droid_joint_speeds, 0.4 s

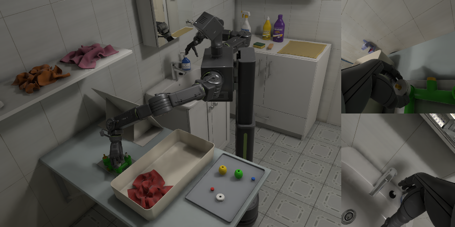R joints 92 131 -82 127 -100 64 -155, 273 -536 207, 0 0 -100, 90 -43 0, 81, tips 13 -10 103, 18 89 104, 3 90 105, -11 90 102, -24 88 86. L joints 105 50 -137 71 78 -78 123, 540 506 66, 0 0 -100, 16 -99 0, 32, tips 13 -17 105, 20 -62 105, 5 -61 105, -8 -34 55, -18 -33 49. Torso joints 740. Base. Camera -35 1464 1038, 22 -80 -55, -98 -18 -11

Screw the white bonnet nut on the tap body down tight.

[0.00, 0.00, -0.01, 0.00, 0.00, -0.01, 0.00, 0.00, 0.000, 0.000, 0.000, 0.000, 0.000, 0.000, 0.000, 0.000, 0.000, 0.000, 0.000, 0.000, 0.000, 0.000, 0.000, -0.03, 0.70, 0.39, 0.65, -0.87, 0.68, -1.28, 0.81, -0.001, -0.029, -0.008, -0.002, 0.016, -0.003, 0.000, 0.016, -0.006, 0.000, 0.000, -0.003, 0.002, 0.002, -0.007, 0.002, 0.000, 0.000, 0.000]
